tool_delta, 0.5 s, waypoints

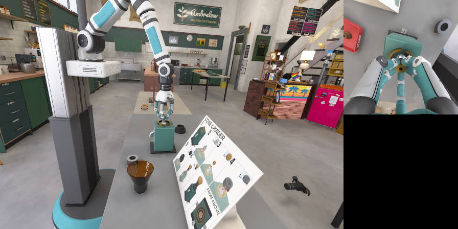R -24 314 850, 0 100 0, -84 0 54, 18, tips 0 -18 147, 16 -6 146, 11 13 147, -9 14 146, -16 -5 147. Base. Camera 521, 2 33 94, 100 -6 0

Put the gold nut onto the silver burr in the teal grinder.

R500500503500500511485t500515491i486505492m487481486r510484490l518507489 B500500500
